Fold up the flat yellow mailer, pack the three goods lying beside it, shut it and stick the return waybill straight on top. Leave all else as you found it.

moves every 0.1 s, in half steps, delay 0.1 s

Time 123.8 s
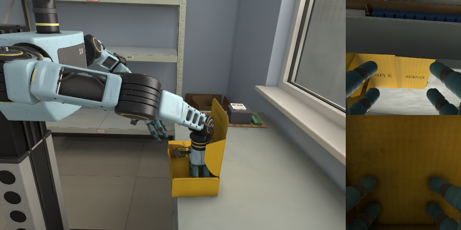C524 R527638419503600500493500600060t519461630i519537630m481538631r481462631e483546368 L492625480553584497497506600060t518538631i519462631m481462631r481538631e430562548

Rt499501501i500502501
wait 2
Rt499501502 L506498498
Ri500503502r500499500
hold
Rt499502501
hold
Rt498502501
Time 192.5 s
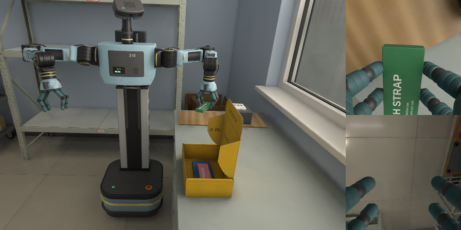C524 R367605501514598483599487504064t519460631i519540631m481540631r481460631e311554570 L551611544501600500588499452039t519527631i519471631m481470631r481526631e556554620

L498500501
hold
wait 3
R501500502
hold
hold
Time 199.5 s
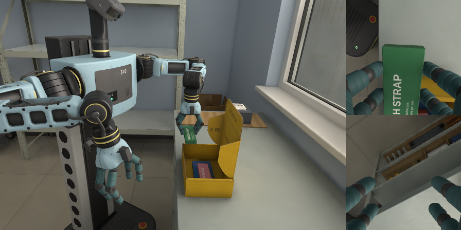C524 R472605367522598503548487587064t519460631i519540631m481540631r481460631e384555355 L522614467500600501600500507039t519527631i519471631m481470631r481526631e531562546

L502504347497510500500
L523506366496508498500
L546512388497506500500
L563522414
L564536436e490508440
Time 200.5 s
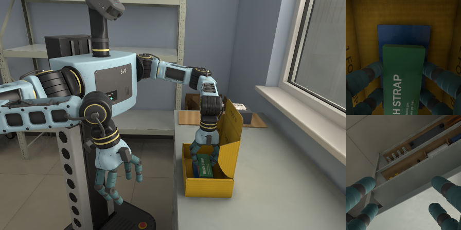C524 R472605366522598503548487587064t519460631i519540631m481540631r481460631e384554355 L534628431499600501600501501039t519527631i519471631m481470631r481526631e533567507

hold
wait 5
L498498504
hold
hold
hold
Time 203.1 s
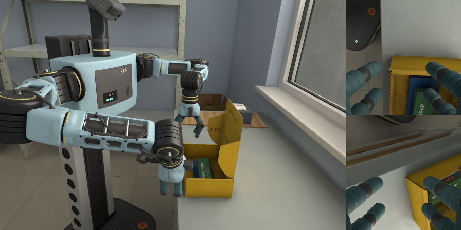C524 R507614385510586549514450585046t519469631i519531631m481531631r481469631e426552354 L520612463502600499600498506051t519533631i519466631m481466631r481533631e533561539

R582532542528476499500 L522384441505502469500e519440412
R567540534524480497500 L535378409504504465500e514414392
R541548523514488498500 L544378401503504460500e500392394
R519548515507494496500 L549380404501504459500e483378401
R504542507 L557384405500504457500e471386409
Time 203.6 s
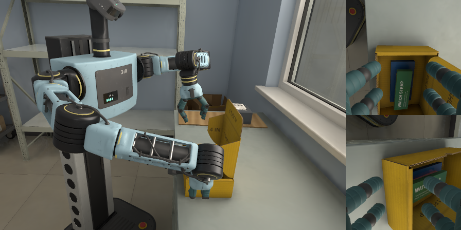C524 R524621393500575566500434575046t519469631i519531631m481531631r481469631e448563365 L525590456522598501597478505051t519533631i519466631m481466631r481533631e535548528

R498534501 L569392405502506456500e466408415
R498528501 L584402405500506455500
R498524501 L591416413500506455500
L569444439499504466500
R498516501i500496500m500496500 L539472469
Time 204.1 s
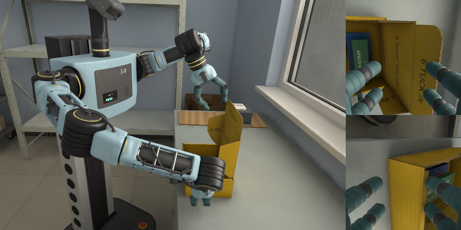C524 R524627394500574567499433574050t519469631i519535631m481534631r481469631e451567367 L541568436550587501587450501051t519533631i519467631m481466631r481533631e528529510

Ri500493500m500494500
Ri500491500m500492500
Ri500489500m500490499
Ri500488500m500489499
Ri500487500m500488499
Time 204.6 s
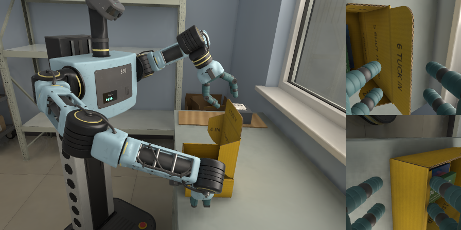C524 R524628394501573568499432573052t519469631i519537631m481537631r481469631e451568368 L546565432557582500582443500051t519533631i519466631m481466631r481533631e527528507

Ri500486499m500487499
Ri500485499m500486499 L502502499
Ri500485499m500486499
Ri500484499m500486499
Rm500486499
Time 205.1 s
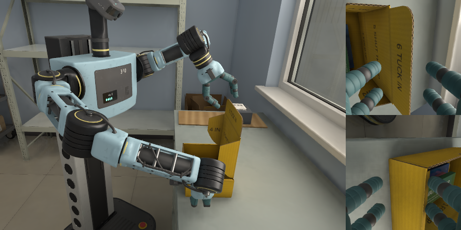C524 R524628394501573568499432573050t519469631i519535631m481534631r481469631e451568368 L546565432557582500582443500051t519533631i519466631m481466631r481533631e527528507

Ri500484498m500486499
Ri500483498m500485499
hold
Rm500485498 L507510499t500495500i500505500m500505500r500495500
R497514500i500483497m500485498 L521528500
Ri500483497m500485498 L535546501t500495500i500505500m500505500r500495500
Ri500482497 L542556503t500495500i500505500m500505500r500495500
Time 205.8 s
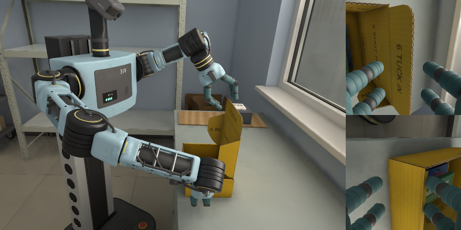C524 R524627394501573568499432573048t519469631i519533631m481532632r481469631e451568368 L548567432557582500582443501043t519529631i519470631m481470631r481530631e528529507

Rm500484497 L535550501t500498499i500504499r500497499
L521530500t500494498i500509498m500509498r500492498
Ri500482497 Lt500498500i500503500m500503500r500498500
Lt500496500i500506499m500506499r500494500
Lt500501501i500498501m500498501r500502501
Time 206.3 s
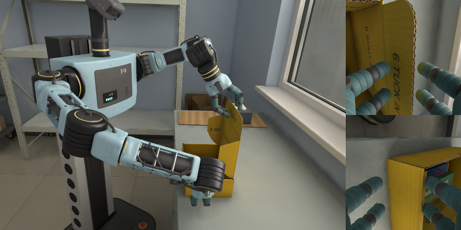C524 R524627395501573568499432573046t519469631i519532631m481531631r481469631e451568368 L553575433557582500582443500030t519523631i519478630m481477631r481523630e530533508

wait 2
Ri500482497 Lt500501500
Lt500501500i500499500m500499500
L500500497
Ri500483497
hold
Rm500486498
hold
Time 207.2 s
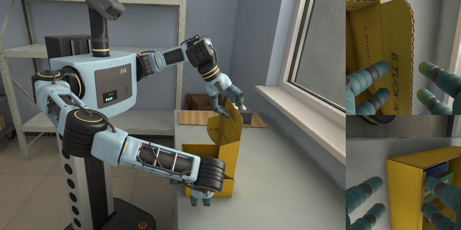C524 R524627394501573568499432573046t519469631i519531631m481530631r481469631e451568368 L553575433557582500582443500034t519525631i519475631m481475631r481525631e530533508

hold
Lt500495500i500505500m500505500r500496500
hold
Lt500495500i500505500m500506500r500496500
Lt500495500i500505500m500506500r500496500
Lt500495500i500505500m500506500r500496500
Lt500495500i500505500m500506500r500496500
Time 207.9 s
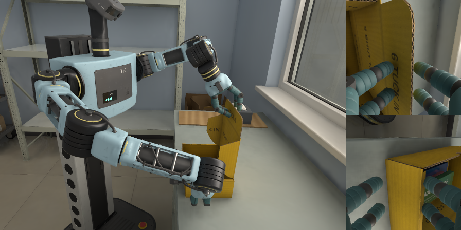C524 R524627394501573568499432573045t519469631i519531631m481530631r481469631e451568368 L553575433557582500582443500020t519518631i519482631m481482631r481520631e530533508

Rm500487499 Lt500495500i500505500m500506500r500496500
Lt500495500i500505500m500506500r500496500
Lt500495500i500505500m500506500r500496500
Ri500484497 Lt500495500i500505500m500506500r500496500
Lt500497500i500505500m500501499r500496500
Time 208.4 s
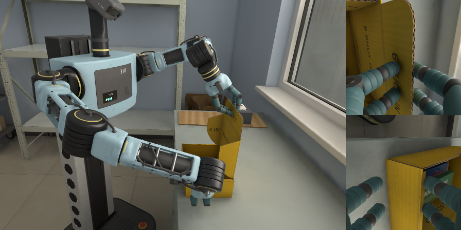C524 R524627394501573568499432573045t519469631i519531631m481531631r481469631e451568368 L553575432557582500582443500006t519511631i519488631m481490632r481514631e530533508

Ri500484498 Lt500501500i500501500m500500499r500496500
Rm500487498 Lr500498500
Lt500494497i500509496m500510496r500494497
Lt500488495i500516493m500517493r500487494
Lt500485494i500521490m500521490r500482491
hold
Lt500488495i500519490
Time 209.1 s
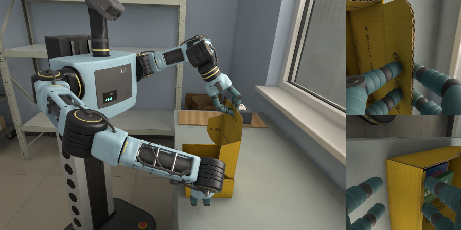C524 R524627394501573568499432573046t519469631i519531631m481531631r481469631e451568368 L553575432557582500582443500001t519508630i519491631m481493630r481510630e530534508

Ri500485497m500488498
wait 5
Ri500485498 L494504500500500484500
L489510499500500460500e492486491
L479522500501500441500
Ri500486498m500489498 L470532499500500431500
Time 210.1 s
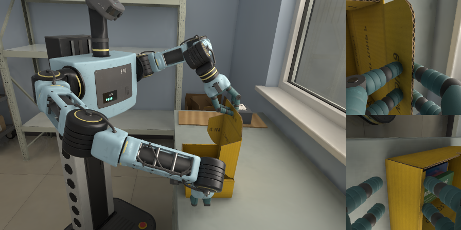C524 R524627394501573568499432573045t519469631i519531631m481530631r481469631e451568368 L553575432563578500578437500000t519508631i519492631m481493630r481510630e529533508

L467544499500500431500
L467554499499500438500t500487494i500516492m500516492e475496434
L473550500499500453500i500513493m500514493r500482491e472492437
L484536500500500473500i500511494m500512494
hold
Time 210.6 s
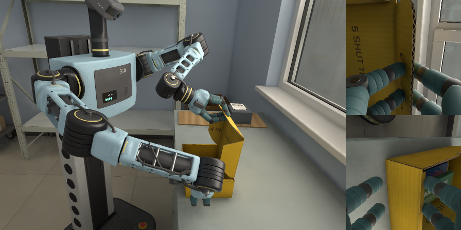C524 R524627394501573568499432573045t519469631i519531631m481531631r481469631e451568368 L547581432591542500542409501000t519509631i519496629m481496629r481510630e525531497

hold
Rm500489498 Lt500487494i500513494m500514493r500485493
hold
Ri500486498 L503508500t500490496i500510496m500511495r500488495
L497522500t500497498i500503498m500504498r500496498
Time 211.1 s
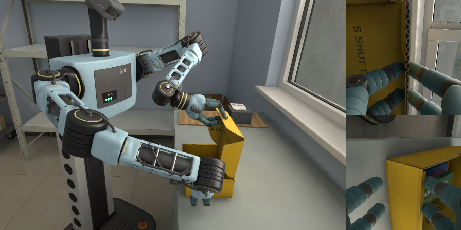C524 R524627394501573568499432573046t519469631i519531631m481531631r481469631e451568368 L546583432593537500537407500000t519508630i519495630m481495630r481509629e524530495

L493536501t500501500i500499500m500499500r500501500
Rm500490499 L493550501501500504500t500503500i500497500m500497500r500503500
L497554500501500507500t500504500i500495500m500495500r500505500
L506556500501500510500t500512500i500485501m500484501r500514501
L511554501501500513500t500513500i500486501r500515501
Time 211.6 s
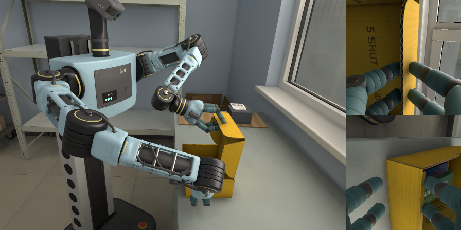C524 R524627394501573568499432573046t519469631i519531631m481531631r481469631e451568368 L544589432592538500538408500006t519514631i519492630m481492630r481514630e524533493

L517552501500500516500t500510499r500514500
L521548500500500518500t500505499i500494500m500494500r500509500
L531540499499500520500i500502499m500503499r500502499
L538530501499500520500t500491499i500510498m500511498r500489499
Ri500487498 L533520501500500516500i500508498m500508498r500487499
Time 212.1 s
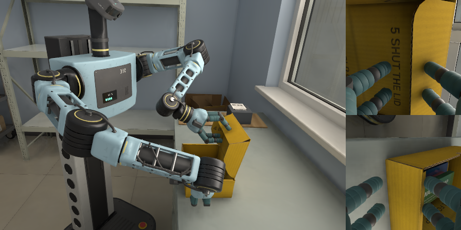C524 R524627394501573568499432573046t519469631i519531631m481531631r481469631e451568368 L548598432588547500547412500037t519532631i519478631m481478631r481532631e527538494

Lt500489499i500506498m500506498r500487498
Lt500492498i500504498m500503498r500490498
Rm500490499 Lt500492498i500504498m500503498r500491498
Lt500500501i500490502m500490502r500504502
Rm500490500 Lt500503502i500489503m500489503r500507503
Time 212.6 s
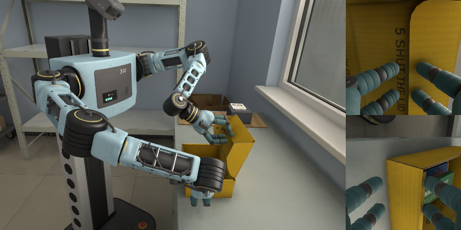C524 R524627394501573568499432573046t519469631i519531631m481531631r481469631e451568368 L551601432585552501552415500016t519521629i519488628m481488628r481517629e528539497

Lt500504503r500509503
Ri500486498 L503502500498500501500r500507502
Rm500489499 Lt500502501r500505501
Lr500500499
Lr500498499
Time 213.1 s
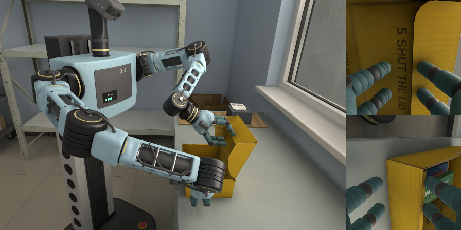C524 R524627394501573568499432573046t519469631i519531631m481532632r481469631e451568368 L551601432585553500553415501029t519523632i519478631m481477631r481525632e528539497

L500502500t500505500i500495500m500495500r500502499
L476500500501500507500t500509499i500492500m500492500r500506500
L449496499502500514500t500510499
Rm500488498 L428494499501500520500e493490492
L418494500500500521500t500502500r500502500
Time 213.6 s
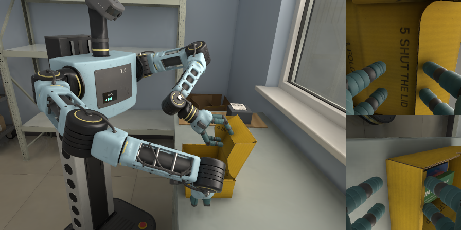C524 R524627394501573568499432573046t519469631i519531631m481532632r481469631e451568368 L548600432584555500555416501044t519532631i519471631m481471631r481529631e528539497

L415494500498500523500t500498500
L415492500500500524500t500497500
L425474499501500531500t500495500i500508499m500508499r500492499
L436452500502500538500t500488498i500518496m500519496r500481496
L460424500501500544500t500499500i500498500m500499500r500501500
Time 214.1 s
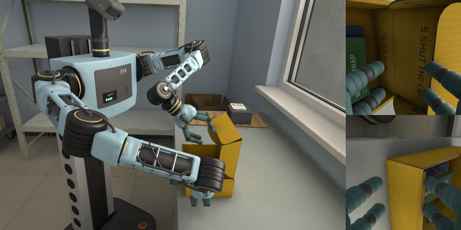C524 R524627394501573568499432573046t519469631i519531631m481531631r481469631e451568368 L531599432574568500568426501044t519532631i519471631m481471631r481530631e527537495

L482406500501500550500i500493501m500493501r500506501
L506400500499500554500
L527404500499500557500
Ri500485498 L552432499501500555500
Rm500488498 L577462500501500552500e512514529
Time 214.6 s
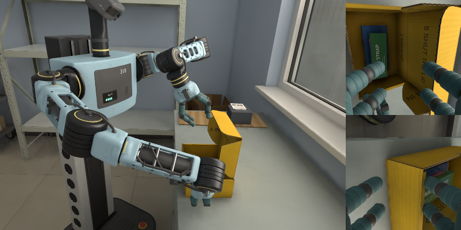C524 R524627394501573568499432573046t519469631i519531631m481531631r481469631e451568368 L527581432546589500589454501044t519530631i519470631m481471631r481530631e529534503

L592488499499500551500
L599498501498500549500
L598500500498500547500
Rm500489498 L595502499500500545500
L569504500501500531500
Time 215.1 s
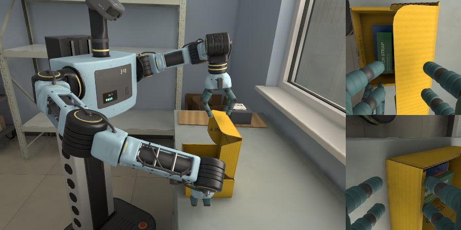C524 R524627394501573568499432573046t519469631i519531631m481531631r481469631e451568368 L544576432509600500600491501044t519530631i519470631m481470631r481530631e531539506

L538504498
hold
L502500499
L500500500499500498500
hold
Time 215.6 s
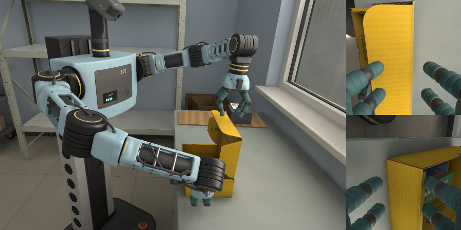C524 R524627394501573568499432573046t519469631i519531631m481531631r481469631e451568368 L552577432495600500600505501044t519530631i519470631m481470631r481530631e530541502

hold
Ri500486498
Rm500489499 L496508498
L489526496500498500500
L485542495
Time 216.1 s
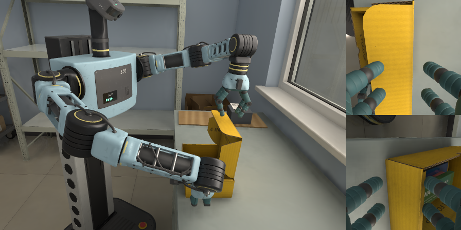C524 R524627394501573568499432573046t519469631i519531631m481531631r481469631e451568368 L552577432495600499600505501044t519530631i519470631m481470631r481530631e531541503

L483548496501496502500
L479550497e506516510
L472548498
L462550499502500499500
L452550500500500497500
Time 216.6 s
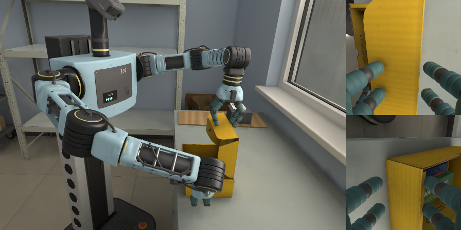C524 R524627394501573568499432573046t519469631i519531631m481531631r481469631e451567368 L548587432495600500600505503044t519530631i519470631m481470631r481530631e532544505

L442550497501500492500
Rm500489499 L438552499500500484500
L435552498500500479500
L434554497500500476500
L443546499500500479500m500499500
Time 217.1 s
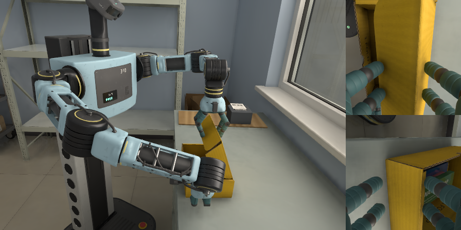C524 R524627394501573568499432573046t519469631i519531631m481531631r481469631e451567368 L536597432505600500600495502045t519531631i519470631m481470631r481531631e533548508

L463532498r500499500
hold
Lm500501500r500498500
hold
Ri500486497 Lt500498500m500502500
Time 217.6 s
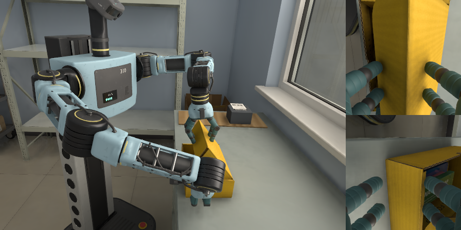C524 R524627394501573568499432573046t519469631i519531631m481531631r481469631e451567368 L530602431512599500599488503047t519531631i519468631m481468631r481532631e533549507

R496512498t500498500i500488498m500491499r500498500 L502502499500500500500
R495494491i500489498m500492500 L496508498500500494500i500502500r500497500
R493474482 L490514498501500486500m500503499
R486458469 L483520499501500480500i500503500e495488488
R479448457i500493499m500495499 L480522499500502476500
R466450461i500506501m500505500e470470475 L476530500501502467500m500503500
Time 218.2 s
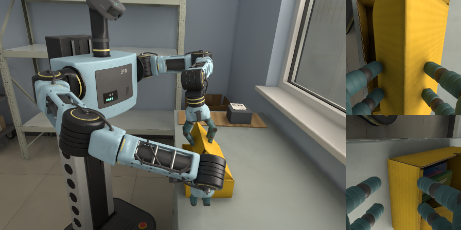C524 R523623391500574567499433574039t519467631i519522630m481525631r481467631e449566366 L528604431520598500598480502046t519531631i519468631m481469631r481531631e533548506

R453458467i500510501m500508500e460470469 L472540501501500459500i500503500m500503500
R445466474i500510501m500508500 L470548499502500453500
R441470475i500507501 L472550501500500455500t499499501i500503500
R439470476 L476546500500500473500i500503500
R442470479 L483540502500500494500
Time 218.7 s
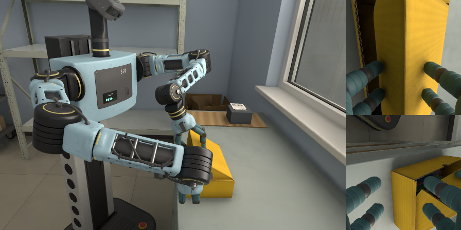C524 R513615384501575567499433575049t519467631i519532631m481532631r481467631e440560359 L523612431548588501588452502045t518531631i519469631m481470631r481531631e530546498

R458478486 L490528501501500507500m500502500
R476488494
Lt500499499
hold
L500502503498500501500i500502499
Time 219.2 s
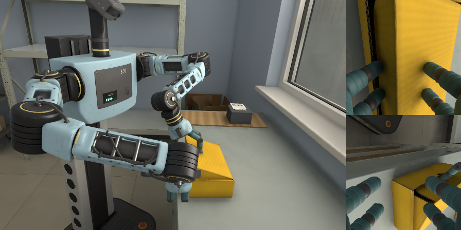C524 R507612381501574567499433574050t519467631i519533631m481533631r481467631e432558356 L521617431547588502588453502045t518530631i519470632m481470631r481530631e530549496

hold
Lt501499500m500501500
hold
L501500502
hold
R500498503
R501498504
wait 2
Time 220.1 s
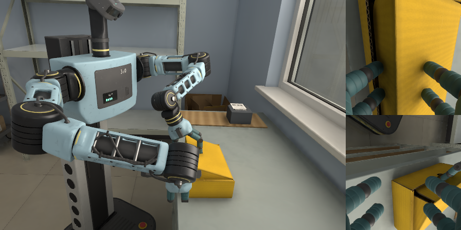C524 R507612381500574567499433574050t519467631i519533631m481533631r481467631e432558356 L521617431547588501588453502045t519531631i519470631m481470631r481530631e530549496

hold
L498506504498500523500t500501500i500499500m500499500r500501500
L498510504498502547500t499502500i500498500m500498500
L498514504498502565500r500502500
L500514506498500571500t500502500
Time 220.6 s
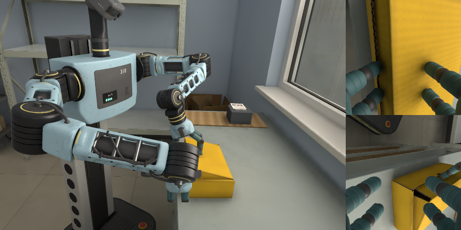C524 R507612381500574567499433574050t519467631i519533631m481533631r481467631e432558356 L521618431534594501594466502047t518532631i519468631m481468631r481531631e531550499

L500516503498500571500i500499500m500499500
L500518503498500568500r500501500
L501514502500500548500r500501500
hold
L498504501499500508500
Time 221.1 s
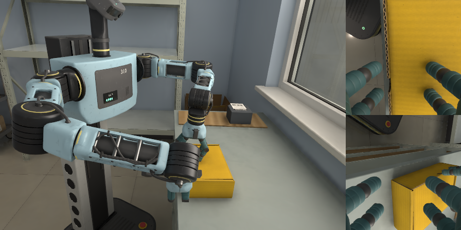C524 R507612382500574567499433574050t519467631i519533631m481533631r481467631e432558356 L520621431490600500599510502049t519533631i519468631m481467631r481534631e534559507

Lr500499500
hold
Lt500499500
R489496496494504500500 L497496503t500495500i500504500m500504500r500495500
R470492489484512500500 L497478503
R450488482476522500500 L494450505500500503500m500504500
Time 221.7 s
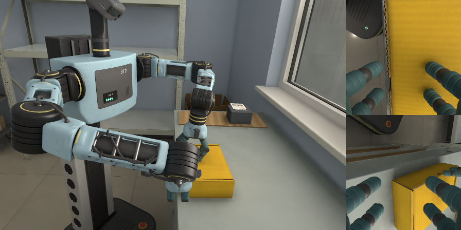C524 R506612381501575566500434575050t519467631i519533631m481533631r481467631e431558356 L520620431489599500599511502046t519531631i519469631m481469631r481532631e534560507

R438484480472526501500 L489420509498498501500t500494499i500510498m500511498r500490499
R436484479470528499500 L502418533495486504500t500482495i500528491m500528491r500473492e506464537
R438484480470528499500 L535442568489470509500t500500501i500499500m500499500r500500501e510478587
R440486480470528499500e419480496 L567472601485456513500t500506502r500507502e508498637
R443484483469528501500 L585492619482448516500r500513503e496512660
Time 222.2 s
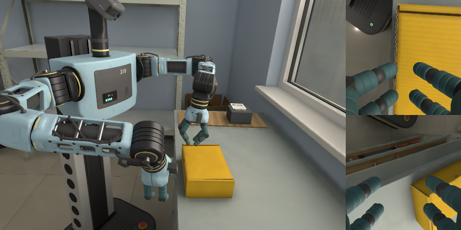C524 R494609376513587548515451586050t519467631i519533631m481533631r481467631e413553352 L522607437486599495598515511023t519522630i519482628m481483629r481518629e535554514

R442484482470526502500 L591500625482446516500
R439486482470528502500 L591502625483446517500t500501500
R439486479470528499500 L591504622485446516500
R439486479470528499500 L591504622485446516500
R439486479470526499500 L591504622483446514500
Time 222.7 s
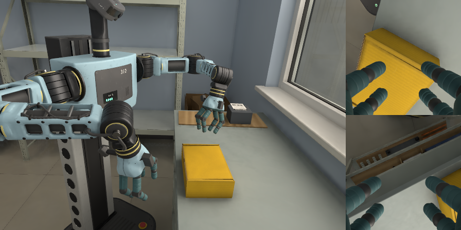C524 R482607371520595524534470589050t519467631i519533631m481533631r481467631e396552352 L541607462480595475584530545040t519528631i519472631m481472631r481528631e531558547

R439486479470528502500 L589504624483446514500
R451490484474522501500 L574502603486454512500
R470494489484514500500 L545502564
R488498495493506501500 L518500527497488503500
L504500505
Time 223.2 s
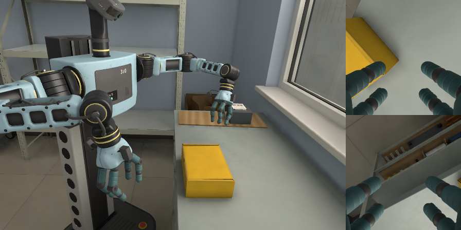C524 R472604367523597503548486587050t519467631i519533631m481533631r481467631e384555355 L557608483482590459564542565040t519528631i519472631m481472631r481528631e520560565

hold
hold
hold
hold
R496500501
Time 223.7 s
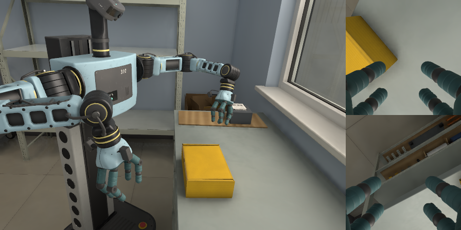C524 R472605367522597503548486587050t519467631i519533631m481533631r481467631e384555355 L557608483482590459563542565040t519528631i519472631m481472631r481528631e520560566

L497498503
hold
hold
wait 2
B498502499
B494508497
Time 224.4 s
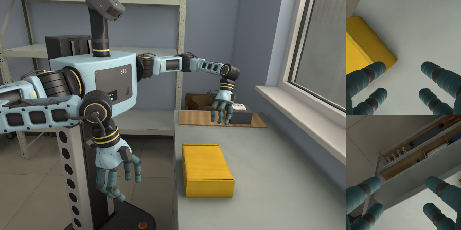C524 R472605367522597503548486587050t519467631i519533631m481533631r481467631e384555355 L557608483482590459563542565040t519528631i519472631m481472631r481528631e520559566

B488518494
B481528490
B474536487
B469543484
B465549483
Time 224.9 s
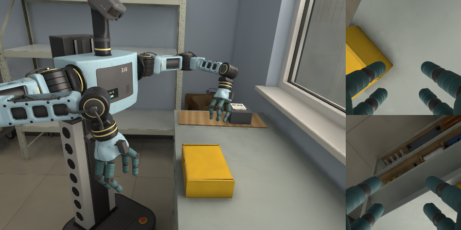C524 R468605378522597503550486585050t519467631i519533631m481533631r481467631e380555369 L556608492481590460565542563040t519528631i519472631m481472631r481528631e520559576

B463554481
B461557480
B460558479
B460557479
B462555480
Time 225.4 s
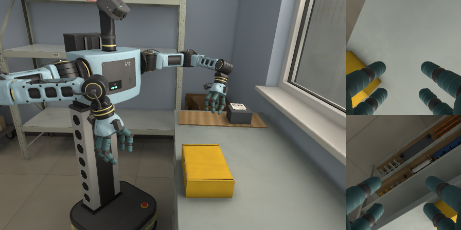C524 R459605408522597501556486582050t519467631i519533631m481533631r481467631e370555405 L554608516479590461569542559040t519528631i519472631m481472631r481528631e525559602

B465550482
B469545484
B474537487
B479530490
B485520493
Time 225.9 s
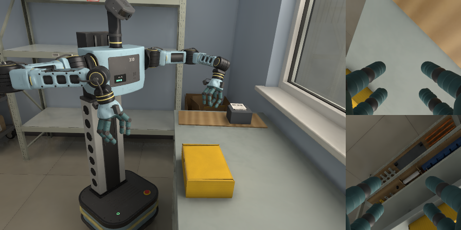C524 R453604437522598499561487578050t519467631i519533631m481533631r481467631e364555439 L554608538476590462573542554040t519528631i519472631m481472631r481528631e531560626

B492511496
hold
hold
L497500497
hold
